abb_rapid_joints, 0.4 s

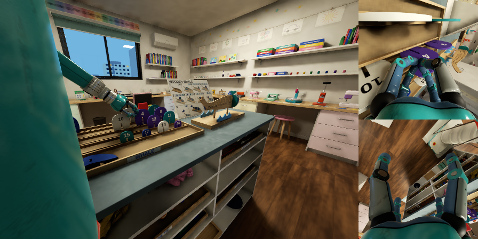R joints 123 68 -89 110 -54 91 156, 371 -196 1179, 0 0 -100, 0 100 0, 126, tips 0 -73 123, 72 0 123, 0 72 123, -72 0 123. L joints 99 123 -143 91 3 20 -48, 334 704 929, 75 0 -67, 47 71 53, 6, tips 0 9 123, 9 0 122, 0 -10 122, -10 0 122. Torso joints 449. Base. Head 52 17. Camera 134 74 1087, 59 75 -30, 78 -62 0
T_ROB_R: MoveAbsJ [122.9,67.5,-88.7,110.4,-53.9,90.6,155.9], vmax, fine, tool0;
T_ROB_R: g_MoveTo 126.1;
T_ROB_R: Set_thumb [0.0,-72.6,123.2];
T_ROB_R: Set_index [72.4,0.0,123.3];
T_ROB_R: Set_middle [0.0,72.4,123.3];
T_ROB_R: Set_ring [-72.4,0.0,123.3];
T_ROB_L: MoveAbsJ [98.7,123.0,-142.6,91.2,3.3,20.2,-47.7], vmax, fine, tool0;
T_ROB_L: g_MoveTo 5.9;
T_ROB_L: Set_thumb [0.0,9.1,122.6];
T_ROB_L: Set_index [9.4,0.0,122.1];
T_ROB_L: Set_middle [0.0,-10.2,121.9];
T_ROB_L: Set_ring [-10.0,0.0,122.5];
Set_torso [449.2];
Set_base [0.0,0.0,0.0];
Set_head [51.6,17.3];

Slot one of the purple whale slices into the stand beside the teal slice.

T_ROB_R: MoveAbsJ [122.8,67.5,-88.8,110.3,-54.0,90.5,155.8], vmax, fine, tool0;
T_ROB_L: MoveAbsJ [70.1,126.2,-107.3,94.7,-17.6,26.5,-24.4], vmax, fine, tool0;
T_ROB_L: g_MoveTo 0.0;
T_ROB_L: Set_thumb [0.0,-8.1,111.5];
T_ROB_L: Set_index [-13.1,0.0,106.6];
T_ROB_L: Set_middle [0.0,12.5,106.0];
T_ROB_L: Set_ring [12.9,0.0,106.5];
